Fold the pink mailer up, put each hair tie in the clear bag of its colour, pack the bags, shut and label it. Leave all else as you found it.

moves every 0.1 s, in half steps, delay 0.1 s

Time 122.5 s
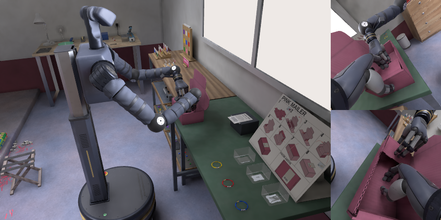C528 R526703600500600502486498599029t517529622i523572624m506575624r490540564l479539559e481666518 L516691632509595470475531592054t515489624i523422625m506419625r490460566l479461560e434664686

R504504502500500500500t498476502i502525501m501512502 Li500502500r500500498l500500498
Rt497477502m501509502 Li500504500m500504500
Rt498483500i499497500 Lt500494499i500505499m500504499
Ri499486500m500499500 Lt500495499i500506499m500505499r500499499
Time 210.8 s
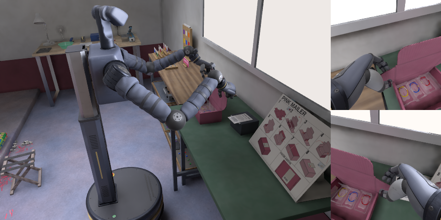C528 R575662577490587549598502517028t515526624i524569625m506568626r490540566l478539560e503649495 L563662645507586450402498482028t515475624i523432625m507431625r490460567l478461559e463652682

L501506495500500500500
hold
hold
hold
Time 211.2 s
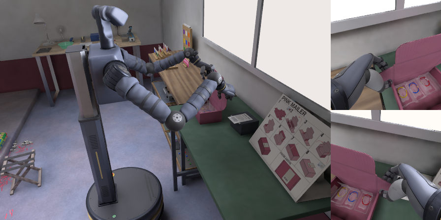C528 R575663577490587549598502517027t515526624i524568625m506568626r490540566l478539560e503650495 L563663644507586450402498482028t515474624i523432625m507432625r490460567l478461559e463652682

hold
Rt500505500i500496500m500495500 Lt500496500i500504500m500505500
hold
Rt500505500i500495500m500494500 Lm500505500
Rt500504500i500495500m500494500 Lt500497500i500504500m500505500
Rt500504500i500495500m500494500 Li500504500m500505500
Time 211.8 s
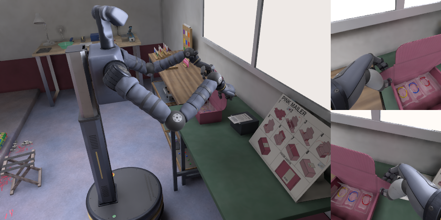C528 R575663577490587549598502517016t515531624i524563625m506562626r490540566l478539560e503650495 L563663644507586450402498482019t515470624i523436625m507437625r490460567l478461559e463652682

Rt500504500i500495500m500494500 Lt500497500i500504500m500505500
R498500501t500504500i500495500m500494500 Li500504500m500505500
Rt500504500i500495500m500494500 Lt500497500i500504500m500505500
Rt499504500i500495500m500494499 Lt500497501i500504501m500505500
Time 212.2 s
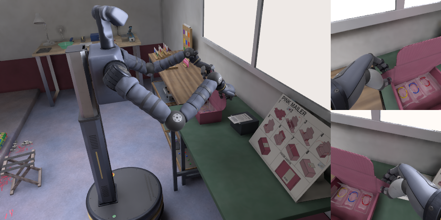C528 R575663577490587549598502517005t516536624i524557625m506555626r490540566l478539560e503650495 L563663644507586450402498482011t515468624i524441625m507443626r490460567l478461559e463652682

Rt499504500i500495500 Lt500497500i500504500m500506499
Rt499500500i500495500m500499499 Lt500496500i500505500m500505500
Rt501505498i499498499m500497498r500500499l500500499 Lt500495500i500506500
Rt501511496i499497498m500494497r500500497l501500497 Li500505500m500501500
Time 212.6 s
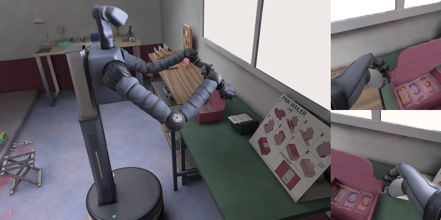C528 R575663577490587549598502517001t515537625i524552626m506553625r490540566l478539560e503650495 L563663644507586450402498482002t515464625i524446626m507448626r490460567l478461559e463652682

Rt502515494i498496497m499493496 Lt500497499i500501499m499502499r500500499
Rr500500497 Lt501492497i499502498m499505497r500500497l501499498
Rt501513495i499495498m499492496r500500497l501500498 Lt501487495i498504497m499508496
R499498498499508503500m500492497r500500497l501500498 L497500499499492503500r500500497l501499497
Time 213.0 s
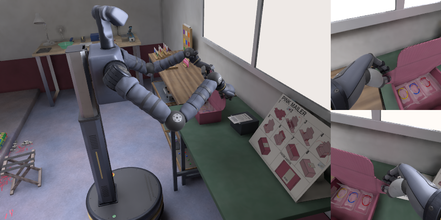C528 R575663577490587549598502517000t515539624i523553625m506552625r490540562l479539557e503650495 L563663644507586450402498482000t515462624i523448625m506448626r490460564l479460558e463652682

R498498497500520507500r500500497l500500498 L496500500497478507500t501487496i499506498m499509496r500500497
R495498499499530510500r500500497l500500498 L493500500496470509500r500500497l501500498
R493500500500534512500 L492500498496466512500r500500497l500500498
R493500500503534512500i499496499r500501497l500501498 L493500497496466512500t501487495i499504498m499509495r500500497l500500498
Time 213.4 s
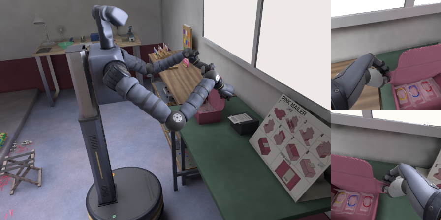C528 R574663577494586551600508498000t515539624i523551624m507553626r491540559l479539554e503651497 L562663644512586450408491463000t515463624i523450625m506448626r490460561l479460555e463654681

R493500500504534514500 L493500497493468511500
R491500501504532514500 L491500496490468511500i499502499m500510495r500499497l500499498
R489500502504532514500t503514496i500499499m499490495r499501499l500501499 L490502495490466511500
R488500503505532513500e502504515 L491502493490466511500
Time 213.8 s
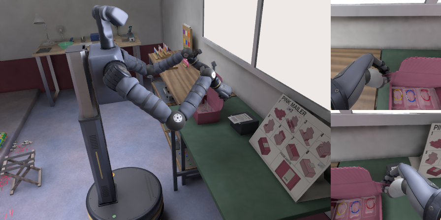C528 R572663577499584554595519473000t513538624i523550624m507554626r490541557l479541552e503653500 L560663643518584449421481442000t513463624i523451624m508448626r490460558l478459553e463655678

R488500503507532512500e502504515 L490500492489468509500t503486495i500501500m498511494r500499499l500499498
R489502504507532512500t505514495m497488494r500502499l500501499 L491502489488468507500
R486502508509532511500 L491502489488468507500t505487496m496513493r500499499
R486500511511532510500 L490500487487468505500
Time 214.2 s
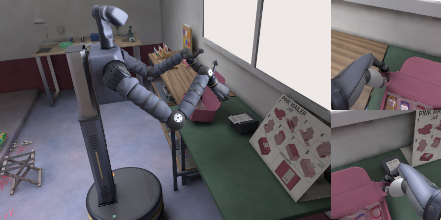C528 R571663577506581558583528452000t512540624i523552624m506555627r490543556l478542551e503654503 L558663643526581447439472426000t512461623i523450625m508446627r490459557l478458551e464657675

R486502508511534510500t507512496m500488494 L491500485486468504500
R486502511511532507500 L492502484488468503500t509488496m502512493r499499499e503510482
R485502514513532506500t508510497i499496499 L494502483487468501500
R483504515512532504500 L493502481486468499500
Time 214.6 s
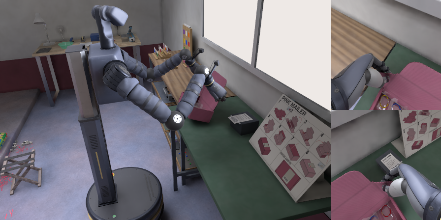C528 R569663578517577562567537436000t514541623i524553625m508556627r490543556l478542551e502658508 L557663641538577448459463416000t512460623i523450625m505444627r490458556l478458551e464660671

R483504515512532504500m498486493 L492502479487468498500
R484504516513532502500 L492502479489468497500
R484502516512532500500e492514526 L492502479488466496500t508491497m499516492r500499500
R484504519513530499500 L491504477487468494500
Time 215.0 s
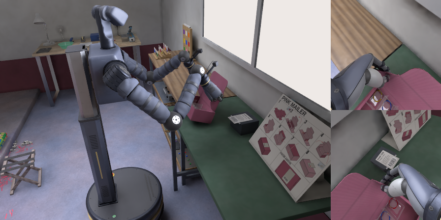C528 R566664579533572561548543424000t516539624i524554625m508555626r490543556l478542551e500661513 L555664639552572454481457412000t512459623i523449625m507443627r490458556l478458551e464664665

R482504520514530496500 L493506476489470493500e497516476
R476510522514524492500 L488508472492474486500e487518487
R469516526515518482500 L481514465496480477500e469530488
R468518524512510481500 L483514464498490478500
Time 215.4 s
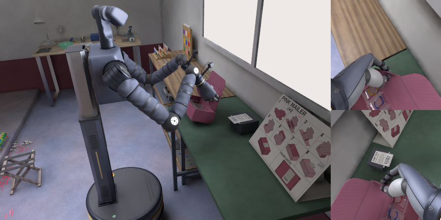C528 R563664581552563558535545418003t517538625i524554625m509558627r490543556l478542551e496666516 L553664637569563463495454412000t515457622i524447626m511441628r490457556l478458551e460668662

Rt500514494i498494497m496486495 L491512470t502493498i498507497m495516494
hold
hold
L508510481
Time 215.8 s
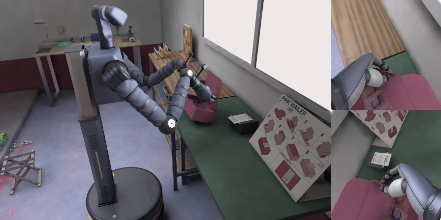C528 R562664581557560557535545418004t516538624i524555625m507560628r490543556l478542551e494668516 L551665635573559465495454411000t514455622i524446626m510439629r490457556l478458551e458670662

hold
R494508517 L505506481
R495502519504494500500 L506502483499504498500
R495498519507492496500 L506496483499504494500
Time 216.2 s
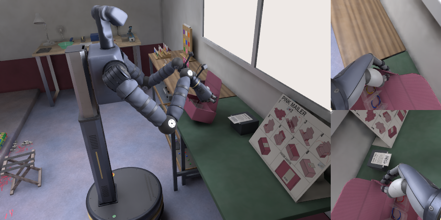C528 R561664581557560556535544417004t516538624i524555625m507561628r490543556l478542551e494668516 L551664635573559466495454411000t514455622i524446626m510439629r490457556l478458551e458670662

R494494517507492491500 L504492484499506491500
R494494517509494488500 L503492482502506487500
R496496516509494483500 L503496482501506483500
R496498516508492481500 L504500484500504481500
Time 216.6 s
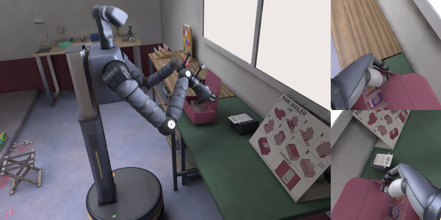C528 R562663581562553558539542418004t515539623i524556625m506561629r490543556l478542551e492669514 L551662635578552466490457410000t514455622i524446626m510439629r490457556l478458551e455672663

R496498516508492481500 L502502485501504483500
R493500516509494483500t501512496i498491497e485508483 L502502485501506483500
R493502516509494483500 L502504485501506483500
R494504517507494484500 L502506485501504483500
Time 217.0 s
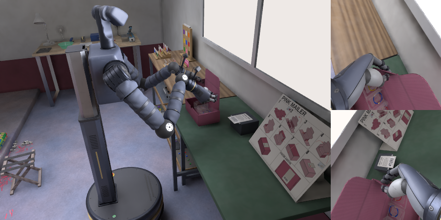C528 R562662581568543559545539419004t515539623i524556626m506562629r490543556l478542551e489671510 L551662635584542467485460410000t513455622i524446626m510439629r490457556l478458551e450674664

R496506516507492484500 L504506484502504485500
R495504515506492487500 L504506484502506487500
R493504516505492490500 L504508484500506488500e486506504
R494504517505492490500 L502508485501504490500e488504503
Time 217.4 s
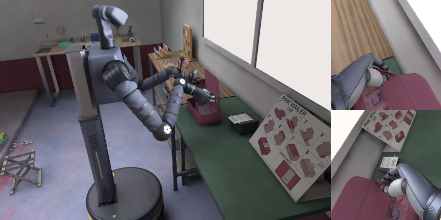C528 R562663581572535560549535420004t516539624i524557626m506562629r490543556l478542551e486672508 L552663635589533468481464409000t514455622i524446626m510439629r490457556l478458551e446676665

R494504517505494492500 L502508485500504493500
R495504515504494495500e486512504 L504508484500506496500
Re487512505
hold
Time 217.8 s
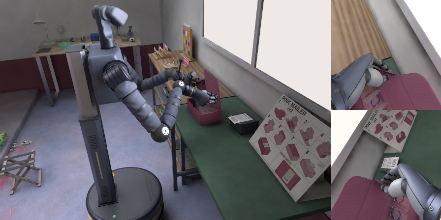C528 R562664581573533560550534420004t516540624i524557626m506562629r490543556l478542551e484674508 L552663635589531468479465409000t514455622i524446626m510439629r490457556l478458551e444677666

hold
R499500510500488500500t500510497m500484493 L503502493508516505500m496517493
R503500501495482503500t500505499i499496499m500492498 L503502501518528510500t501498499i499503499m498508497
R506498494491478505500t500499500i500501500m500501500 L503502505522532513500t500501500i500499500m500499500
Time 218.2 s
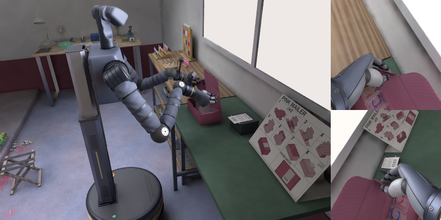C528 R562664581570535562553533422003t516540624i524556626m507560628r490543556l478542551e484673506 L552663636585536462472471409000t513456622i524446626m509440629r490457556l478458551e444674670

R507498491490478506500t500498500i500502500m499503500 L501500506520532514500t500501500i500498500m501497500
R507498489486476508500t500496500i500504500m499505500 L502500508522530513500t500502500i500497500m500496500e505464551
R509498488482474509500t500495500i500504500m499505500 L502498511522530513500t500504500i500496500m500496499e507460550
R509498488480474510500t500489500i500509499m499509498r500499502l500499501 L502498511522528513500t501512502i500490500m499491498r500501502l500501501e506460545
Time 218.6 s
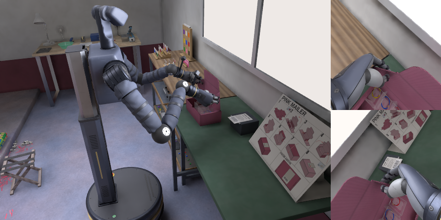C528 R563664579557545569564528429011t516536624i524560626m506565629r490543556l478542551e487668498 L551664637571551452454482413004t513458622i524443626m510436629r490457556l478458551e445667681

R507498489480474510500t499490500i500509499m500506497r500498506l501498505 L501496509522528513500t501515502i500489500m498492497r500502506l501502505e508462540
R507496491479474508500i500507500m501502498r500499505l500499503 L501496509522528513500t501512502m497496498r500501504l500501504
R508498493478474511500t499496501m501499499r500499503l501498505 L501496506522528513500t501507501m498501498r500503504l501502504
R506498494478474511500r500500502l500499504 L501496506522528513500t501504501r500502504l501502503
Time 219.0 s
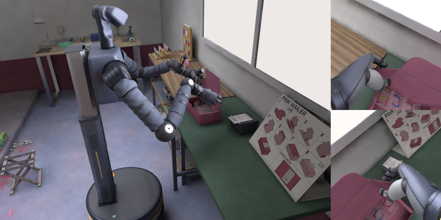C528 R564664577539560570575523438028t515527624i524569625m506570626r490541561l478540555e492661493 L551664638556565448438491422026t514472624i524432626m507429626r490459561l478460555e447659688

R506496494480474510500i500499500m500499499r500500502 L501496506522528513500m499502499l501501503
R507498496480474510500m500499499r500500502e525464487 L501496506521528511500
R507498496480474510500r500500502l501500502 L503496505521528511500r500499502l500500501
R507498496480474510500r500500502 L502498503522528513500l500500501
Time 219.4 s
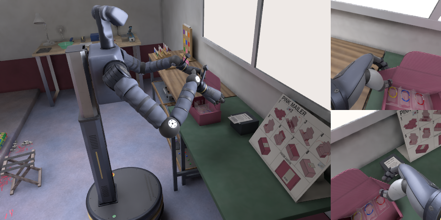C528 R565664576521572566584521451028t515526625i524568625m506569625r490541563l478539559e497654490 L551664640538578450423496436028t515475625i524432626m506431625r490460565l479461558e450652692

R507498496480476510500r500500502 L502498503521526511500l500500501
R503498498487486505500 L502498503513516506500
Rr500499501 L499498503504506502500
hold
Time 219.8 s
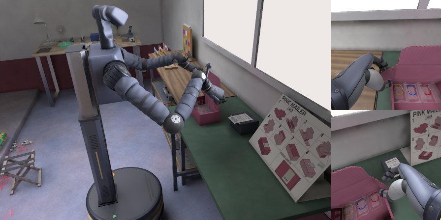C528 R565664575510579560589521459027t515526625i524568625m506569625r490541565l479539560e500650490 L551664641528584454416498446028t515475625i524432626m506431625r490460566l478461559e453648694

hold
R501500502500502507500t500505500i500495500m500496500 L503500501499500505500t500495500i500505500m500504500
R502498503497504514500t500506500m500495500 L505500504498502513500t500494500i500506500m500505500
R502496503496504516500t500506500i500495500 L507498508498504515500t500494500i500506500m500505500
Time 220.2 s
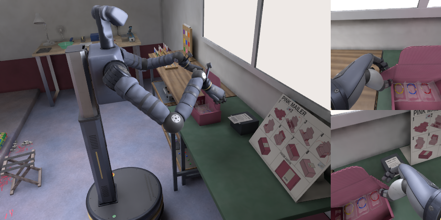C528 R565664575507580560587525457021t515529625i524565626m506566625r490540566l479539560e502649492 L551664641524585453416494446021t515471625i524435626m506434625r490460566l478461559e454647693

R500496504498504515500t500506500i500494500m500495500 L507498508497506514500t500495500i500507500m500505500
R499498503499502510500t500505500i500495500m500495500 Lt500495500i500506500m500505500
Rt500505500i500494500m500495500 Lt500495500i500507500m500505500
Rt500506500i500494500m500495500 Lt500495500i500507500m500505500
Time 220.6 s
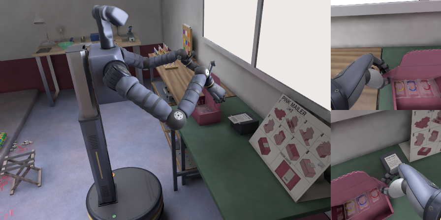C528 R565664576502581559584531455009t515535625i524559626m506560625r490540566l479539560e504648495 L552664642517586451415488449009t515465625i524442626m506440625r490460566l478461559e456645693

Rt500506500i500494500m500495500 Lt500494500i500507500m500505500
Rt500506499i500493499m500495500 Lt500494500m500505500
R498500501500502500500t500502499i500498499m500495500 L499500498498498501500t500497500m500505500
R491500505505516504500t500506498i499496498m500499499 L495500496498490504500t500496499i499505499m500501500
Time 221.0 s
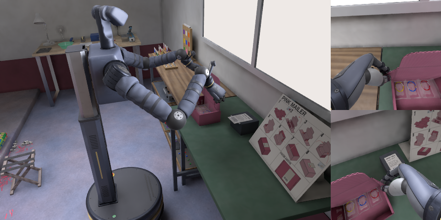C528 R565664576502581559584531455001t515538625i525554626m506555626r490540566l479539560e504648495 L552663642517586451415488448001t515462626i525447627m506445626r490460566l478461559e456645693

R487500510510528508500t501512496i498494498m500497498r500500498l500500498 L493500492496480505500t501491497i498507498m500502499e507500496
R487500513510532508500t502518494i498492497m499495497r500500497l500500497 L492500491494476506500t501485495i498509497m500504497r500500497l501499498
R487500513509530507500i498490497m499493497l501500497 L491500489491476505500t502482493i497509496m500506496
R487500513510524505500r500500497l501500497e500508516 L492500486491476505500r500500497l501499497
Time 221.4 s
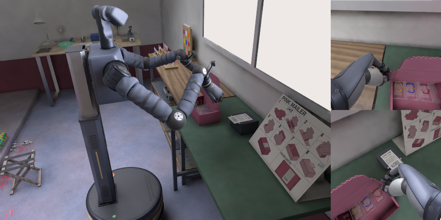C528 R563663577512577562570538440001t515540625i525555626m506556625r490540563l479539557e504651499 L550663641522584451426482436000t514460625i524448626m507446625r490460564l479461557e458646692

R489502513509520504500i497490496m500492496r500500497 L492502486493476504500t503483494m499506497r500500497
R489502513509518504500l500500498 L493502485492478502500t504484494i498510496l500500498
R489502513510516501500r500500497l500500498 L493502485490478503500r500500497l500500498
R491502512510510501500 L494502483490478503500
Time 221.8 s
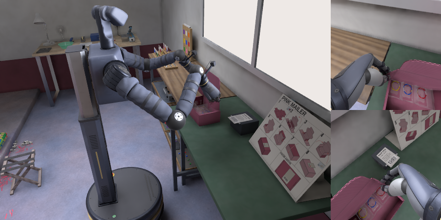C528 R562663579521574564560542432002t516539625i524556626m507557625r490540560l479539555e503653501 L548663639529582451439476425000t514460625i525448626m506445625r490460561l479460555e459648689

R495502510507506500500m499492497r500501497l500501498 L496502481489478502500r500499497l500499498
R493502509505506501500 L496502481489476502500
R493504511507504500500 L496504481489476502500
R493504511507504500500t500517494r499501499l500501498 L496504481488478500500r500499498l500499498
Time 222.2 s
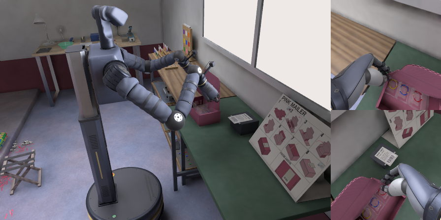C528 R561664579525572565555544429003t516539625i524556626m506558625r491541557l479540553e503655502 L547663637537579451454470416000t514460625i525447626m506445625r490459558l479459553e460650686

R495504510507504500500 L497504479487478501500
R495504510507504500500 L497504479486478499500
R493504511507504500500r500501499l500501499 L498504478487480498500r499499499e506512483
R493504511507506500500 L498502478486480497500e506510483
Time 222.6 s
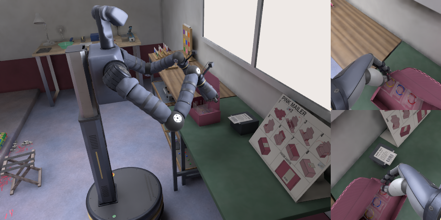C528 R561664580530570565551546427004t516538625i524556626m506558625r490542557l478541551e502656503 L546664636546576453469463412000t515461625i525447626m506444625r490458557l478458551e461653682

R491504512506506499500 L498502478486478497500
R492504514506506499500 L500504477485478495500
R490504515506506499500 L500504477485480495500
R490504515505506497500 L500504477487480494500
